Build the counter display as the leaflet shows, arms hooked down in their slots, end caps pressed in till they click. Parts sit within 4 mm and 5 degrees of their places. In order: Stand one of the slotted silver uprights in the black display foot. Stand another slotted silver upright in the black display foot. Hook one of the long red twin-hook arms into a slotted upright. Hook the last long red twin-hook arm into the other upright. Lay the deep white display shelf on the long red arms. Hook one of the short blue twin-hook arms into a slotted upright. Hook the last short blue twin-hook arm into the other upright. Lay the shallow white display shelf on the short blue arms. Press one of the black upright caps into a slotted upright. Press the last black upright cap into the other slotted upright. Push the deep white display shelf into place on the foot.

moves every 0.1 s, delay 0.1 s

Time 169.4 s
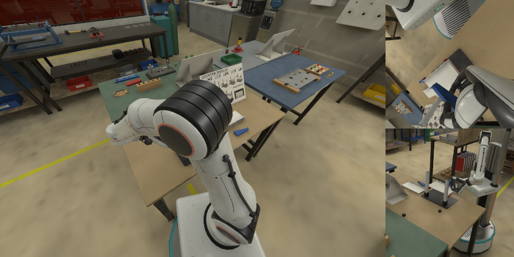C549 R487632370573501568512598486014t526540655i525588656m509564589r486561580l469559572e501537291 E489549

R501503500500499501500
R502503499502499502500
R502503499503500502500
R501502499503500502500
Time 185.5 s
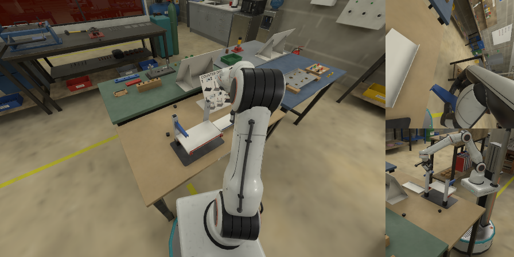C549 R572647388499585447598512517014t524540655i525587657m509564589r485561579l469559572e535542317 E489549

R488480491490473502500
R487483491489473502500t501513495
R487485492488473502500
R487487492487473501500t502513495
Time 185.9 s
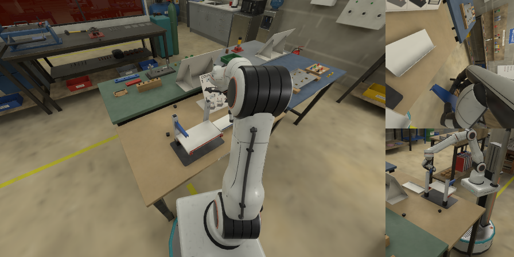C549 R568638384521575438582521553014t524540655i525587657m509564589r485561579l469559572e531537308 E489549

R488490493487475500500
R487492493486475499500
R487494493486475499500
R488495493485475499500
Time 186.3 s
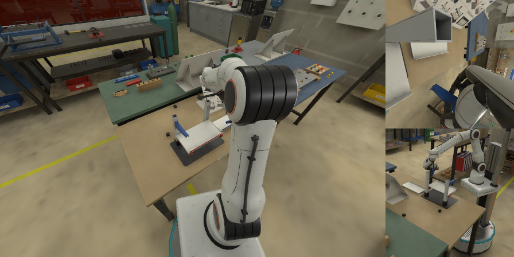C549 R564634381547561437556535575014t525540655i525587657m509564589r485561579l469559572e529535303 E489549

R488495493485475498500
R488496494485475497500
R488497495484475497500
R489499495484476497500
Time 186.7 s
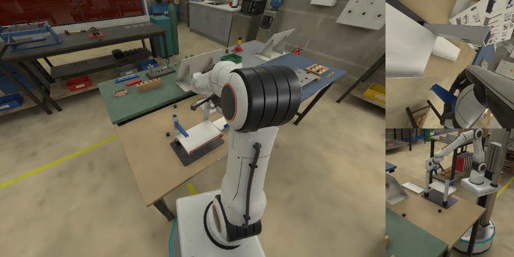C549 R560631380573545448527552581014t525540655i525587657m509564589r485561579l469559572e526533298 E489549

R489499495484476496500
R489498495484477495500
R489499496483476495500
R489499498483477494500
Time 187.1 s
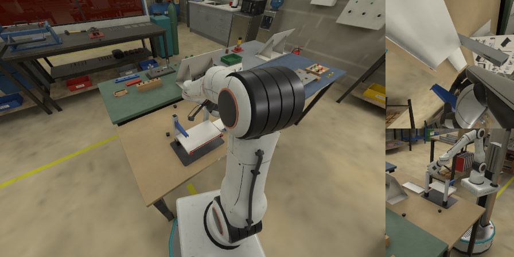C549 R555630379591528469503570571014t525540655i525587657m509564589r485561579l469559572e525532294 E489549

R490500499483477494500
R490500500483477494500
R489500501483477493500
R489500502484477492500
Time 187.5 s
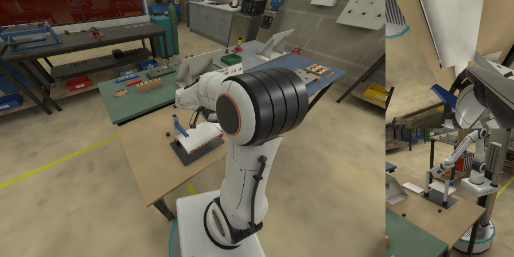C549 R551629381599513499489587548014t525540655i525587657m509564589r485561579l469559572e524531291 E489549

R490501504484477492500
R490501505484478491500
R489501506484478491500
R488501507483477490500
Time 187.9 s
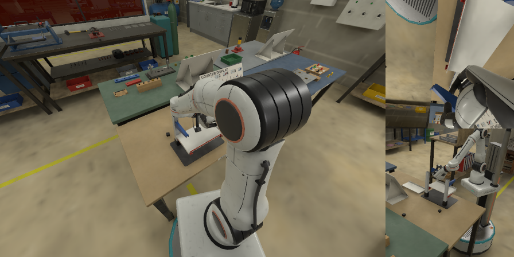C549 R546629385595503532489597521014t525540655i525587657m509564589r485561579l469559572e523531289 E489549

R489501508483478490500
R489502511485480490500
R489502512488484491500
R489502513491488494500
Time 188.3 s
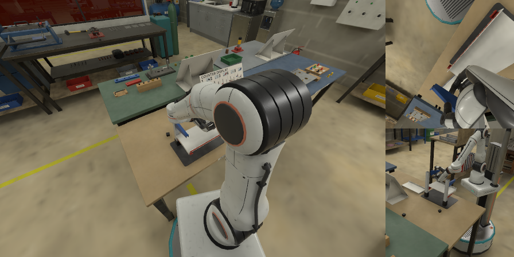C549 R540630391580501560502600495014t525540655i525587657m509564589r485561579l469559572e522531289 E489549

R490502512495493496500
R493502509498497498500
R496501506499499500500
R499500502
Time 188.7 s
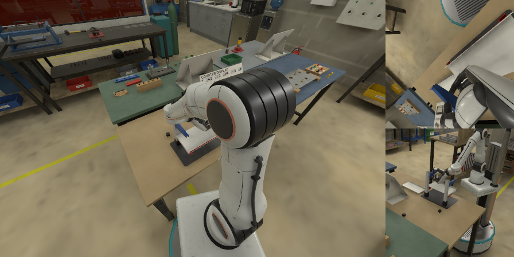C549 R535632396574501567509599489014t525540655i525587657m509564589r485561579l469559572e520532293 E489549

hold
R501499499500499500500
hold
hold
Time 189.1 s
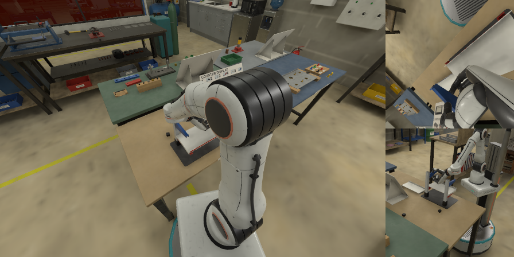C549 R535632397574502568509599488014t525540655i525587657m509564589r485561579l469559572e520532292 E489549

R499499499500500499500
R498499499499499498500
R498499501
R498499503
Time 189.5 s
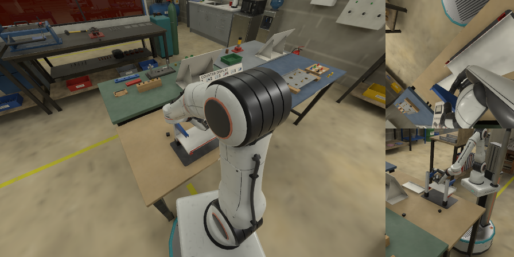C549 R534632397573501568510599487014t525540655i525587657m509564589r485561579l469559572e520532293 E489549

R498499503
R498499503
R498499503
R498499504
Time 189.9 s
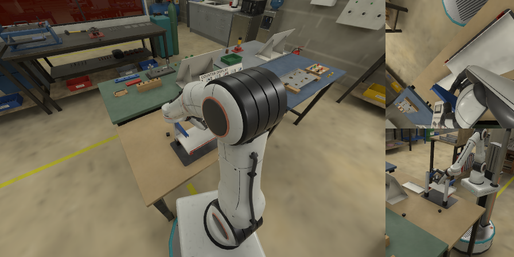C549 R533631398573501568510599487014t525540655i525587657m509564589r485561580l469559572e519533294 E489549

R498499504
R498499503
R498500503
R501499499
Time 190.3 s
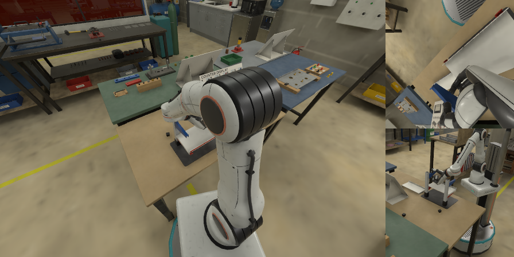C549 R532632399573501568511599487014t526540655i525587657m509564589r485561579l469559572e518533295 E489549

Rt499513495
hold
hold
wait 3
R502499499
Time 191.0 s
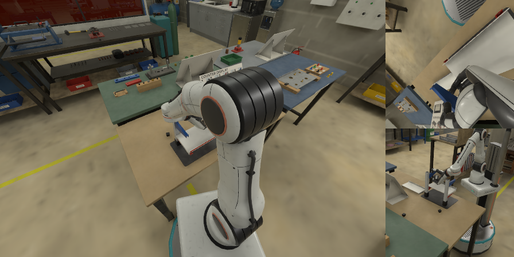C549 R532632399573501568510599488014t525540655i525587657m509564589r485561579l469559572e518533295 E489549

R503499497
R504500496
R504500496
R503499497499501500500
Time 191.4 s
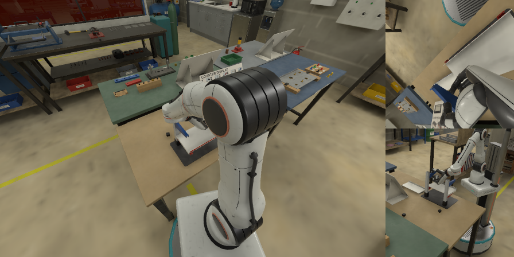C549 R534632398573501569510599488014t524540655i525587657m509564589r485561579l469559572e519533294 E489549

hold
hold
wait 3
R502500499
hold
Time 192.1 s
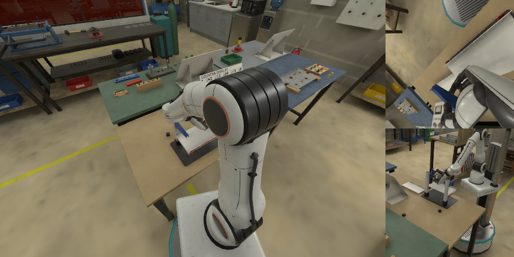C549 R534632397573501568510599487014t524540655i525587657m509564589r485561579l469559572e519533294 E489549

hold
hold
R500499499501500501500
R499498499503500503500
R498498500503500503500
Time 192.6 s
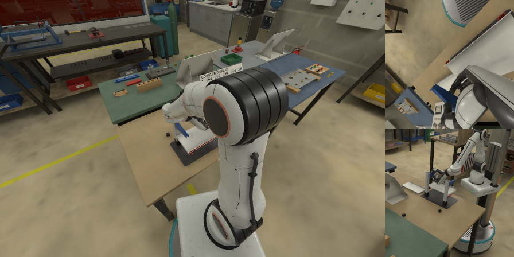C549 R534632397573501568509599488014t524540655i525587657m509564589r485561579l469559572e520532293 E489549

R498499502
R498499504
R499499504
R498499503
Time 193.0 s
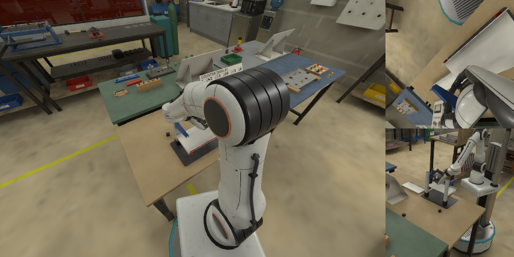C549 R533632398573502568507599490014t524540655i525587657m509564589r485561579l469559572e519533294 E489549

R498499503
R498500503499499500500
R501499499500500500500
hold
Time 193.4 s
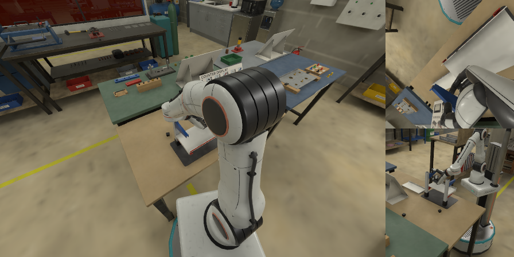C549 R532632399573502568507599489014t525540655i525587657m509564589r485561579l469559572e519533294 E489549

hold
hold
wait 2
R500500500
R499500501499500499500
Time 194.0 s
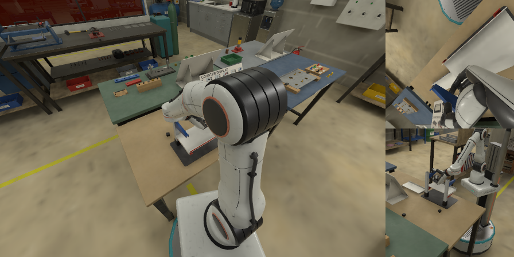C549 R532632399574501568507599490014t524540655i525587657m509564589r485561579l469559572e519533294 E489549

R498500502499500498500
R497500503499500498500
R497500503
R497500503499500500500
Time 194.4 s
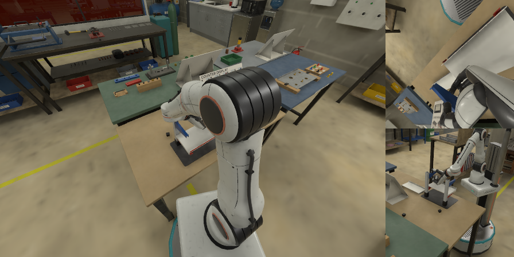C549 R532632400574501568510599488014t525540655i525587657m509564589r485561579l469559572e518533296 E489549

R498502502498500499500
R501499500500500500500
hold
hold
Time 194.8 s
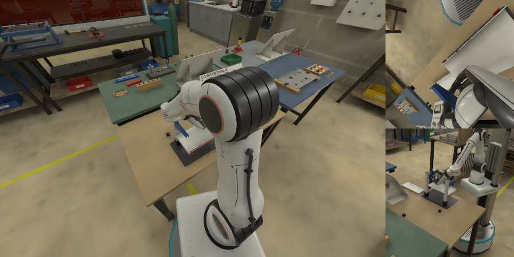C549 R532632399574501567509599488014t525540655i525587657m509564589r485561580l469559572e518533296 E489549

hold
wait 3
R499501502502500501500
R499502503503499502500
R499501503503499502500
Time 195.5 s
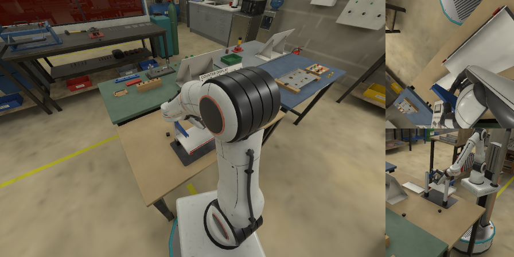C549 R532632400574501567508599490014t525540655i525587657m509564589r485561580l469559572e518533296 E489549

hold
R500498501499500499500
R501497499497500498500
R502497498497500498500
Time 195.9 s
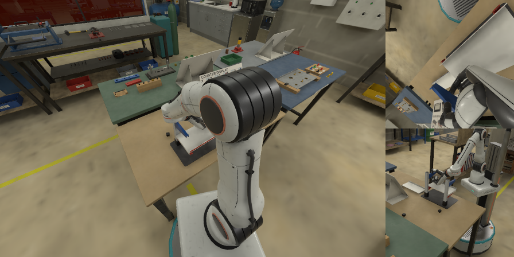C549 R532632400573500568508599490014t525540655i525587657m509564589r485561580l469559572e518533295 E489549

R503497497498500498500
R504498496499500500500
R504499496500500502500
R504499495501500502500
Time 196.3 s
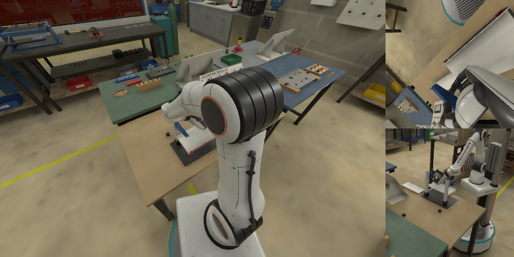C549 R533632398573501568509599488014t524540655i525587657m509564589r485561580l469559572e519533294 E489549

R503499496502500502500
R502499497501500501500
hold
hold
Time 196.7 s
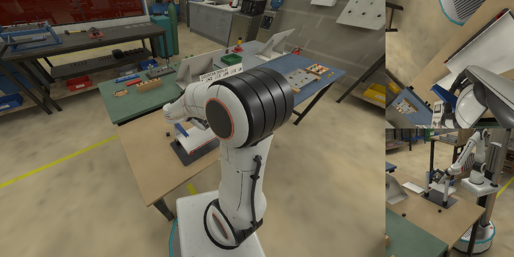C549 R534632397573502568507599490014t524540655i525587657m509564589r485561580l469559572e520532292 E489549

hold
R501499500500499500500
R502498501500497500500
R502498501
R500499502
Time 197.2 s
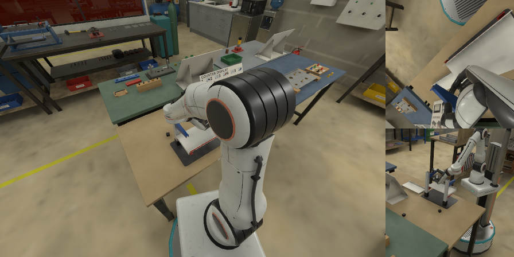C549 R534631398571502570508599490014t524540655i525587657m509564589r485561580l469559572e521532291 E489549

R498499503
R498499504
R498499503
R498499503
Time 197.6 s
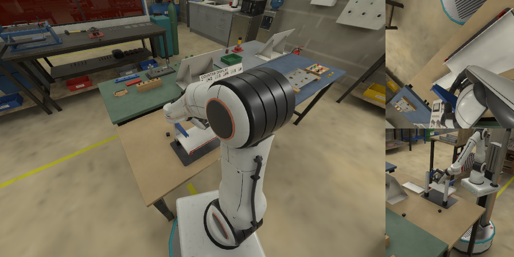C549 R533631399571502570508599490014t523540655i525587657m509564589r485561580l469559572e520532293 E489549

R499500502499499500500
R500501501
R500502500499500499500
R500503500
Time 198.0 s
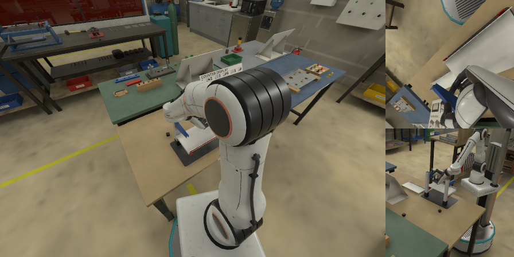C549 R532632400571502571508599489014t524540655i525587657m509564589r485561580l469559572e520533294 E489549

R500503500
R501503499
R501503499501500501500
R501503499502500502500
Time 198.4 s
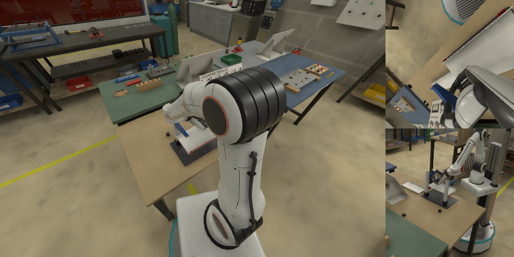C549 R532633400571502570509599488014t525540655i525587657m509564589r485561580l469559572e519533294 E489549

R501502499503500502500
R501501499503500502500
R501501499502500502500
hold
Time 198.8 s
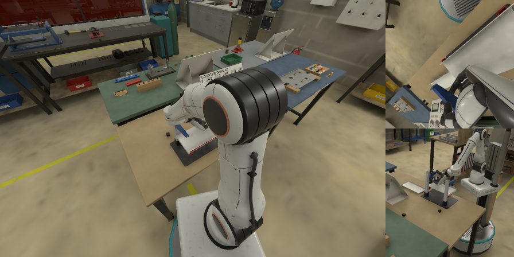C549 R532634400571501571506600493014t524540655i525587657m509564589r485561580l469559572e520533294 E489549

hold
R502500499
R502500498
R502500498
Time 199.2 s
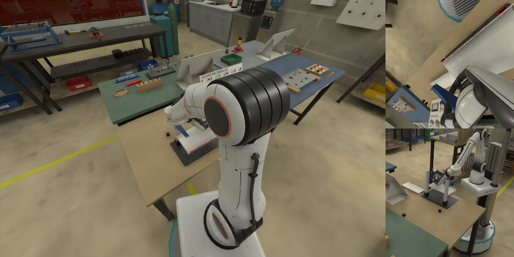C549 R533634399571501571505600493014t524540655i525587657m509564589r485561580l469559572e520532293 E489549

hold
hold
R501499499
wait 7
Rt501509497i501492497
Rt500503499i500498499
Rt500499500i500501500
Rt500498500i500501500r501500500l499500500
Rt500498500i500501500
Rt500498500i500502500
Rt500494501i499508499m500499503r500499502l501500502
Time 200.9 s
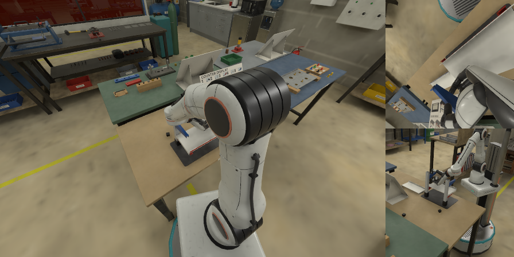C549 R533634399571501570505600493018t523537655i525589657m509564589r486561580l467559572e520532293 E489549

Rt500493500i499511499m500499508r499499502l503496504
Rt500497499m500499508r499497508l501498504
Ri499503500m500500509r500498505l501498507
Rt501502500m500499508r500496506l501499506
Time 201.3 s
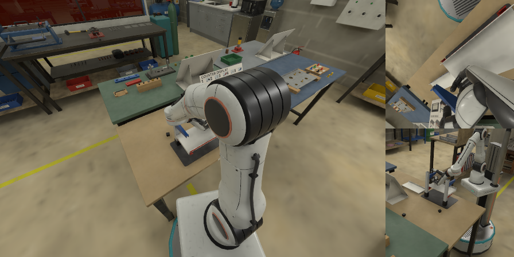C549 R533634399571501571505600493028t523532655i524600656m509563597r486559585l469557577e520532293 E489549

Rm500499506r500497505l501500503
Rt500501500m500500504l501500503
Rr500500503
Rr500501502l500500502
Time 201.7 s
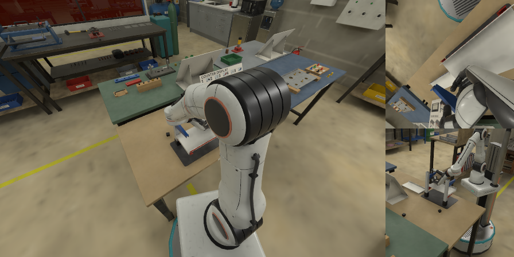C549 R533634399571501571505600493026t523533655i523600656m509562605r486555591l470556582e520532293 E489549

R500500499l500500502
R498500496r500501501
R495500492r500501501
R491499488
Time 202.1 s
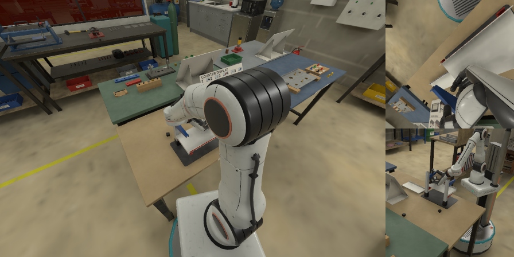C549 R532635398571501570505600493026t523534655i523600656m509562606r486556593l469556585e520532292 E489549

R488499485500501501500
R489497484499504502500
R492496485498505503500
R497495488498507504500
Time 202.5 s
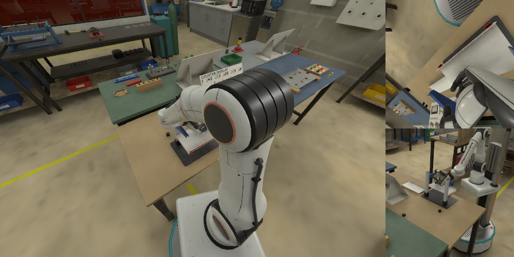C549 R527634391573504568502600491026t523534655i523600656m509562606r486557594l469556585e520532290 E489549

R501495490497509505500
R502495492497510506500
R502494493497510506500
R502494493496510506500
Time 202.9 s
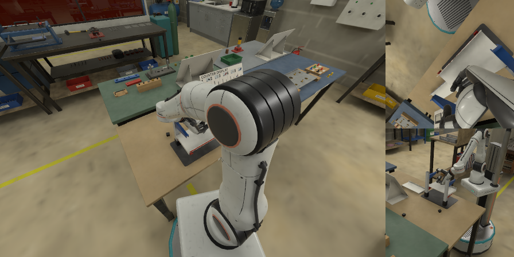C549 R527632387581513557493599487026t523534655i523600656m509562606r486557594l469556585e521531289 E489549

R501495492496509506500
R500496493496508507500
R499496493496508507500
R500496495497508506500
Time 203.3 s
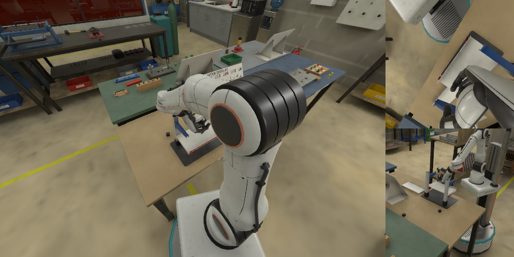C549 R527631383585525545481597483026t523534655i523600656m509562606r486557594l469556585e522531288 E489549

R500497495498507504500
R500498496498504503500
R500498498499502502500
hold
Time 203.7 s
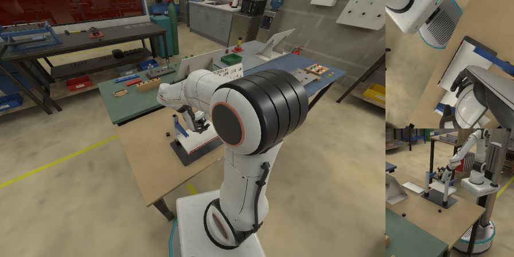C549 R527630381587531539475595481026t523534655i523600656m509562606r486557594l469556585e522531289 E489549

R501499499500501501500
hold
R501500500500500500500
R501500500i500500501
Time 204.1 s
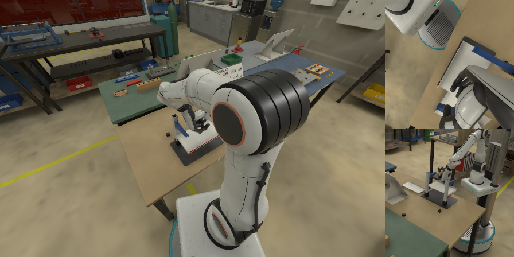C549 R527631381587531538474595481026t523534655i523600656m509562606r486557594l469556585e522531289 E489549

Rt501496506i499507508m499500507r500500502
Rt500482518i500522519m498507533r500496518l502497509
Rt500466521i504538519m497539561r497520559l501502540
Rt501459512i507536509m498573558r495567574l495538565
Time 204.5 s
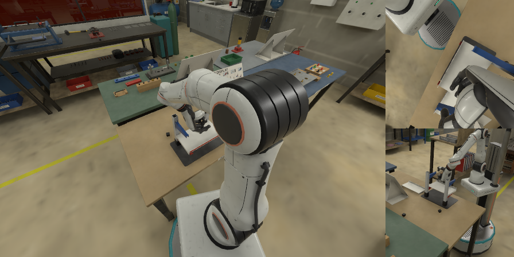C549 R527631381587531538474595481065t523513673i524627677m507572646r486555623l472551602e522531289 E489549

Rt499472502m499567532r497586551l489579551
R500499499t498488498i503508498m500539507r500562515l491578517
Rt498496499m500520501r501529499l496545495
Ri501502500m500511500r500513498l500517494
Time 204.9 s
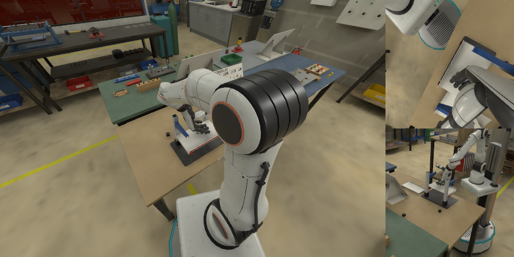C549 R527630381587531538474595481136t522486675i530648676m506643678r483642674l461637650e522531289 E489549

Rl500506497
Rt500506502i500492502m500498500r500498500l500504498
R500499502500501501500t500511501i500487501m500491500r500490500l500498501
R499498505501503503500t500507501i500490500m500488500r500488500l500495503
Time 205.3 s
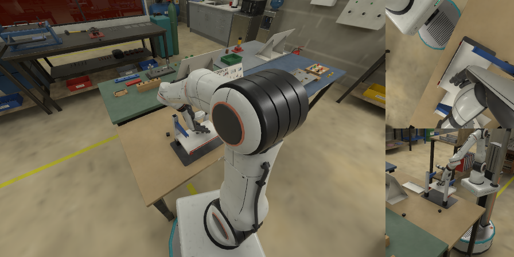C549 R527630382587532538474595481129t522491677i530639680m506645678r482644673l461644648e522531289 E489549

R497497509501506505500t499504500m500495500r500495500
R495497514502508507500t499504500m500495500r500497500l500499500
R494496518503510509500t500506501i500499500m500499500l500498501
R494495520503512511500t500500499i500499500m500499500
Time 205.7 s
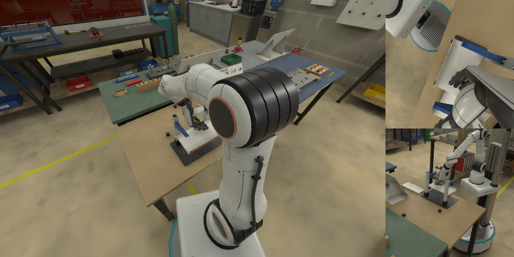C549 R524630387587539528463592488116t521498677i530635678m506636678r482636673l461637651e521532294 E489549

R494495521504512512500t500501500i500498500m500499500
R495496521504512512500t500509501i500495501m500496500
R496496522505512512500t500501500i500501500m500499500
R497497521505511512500
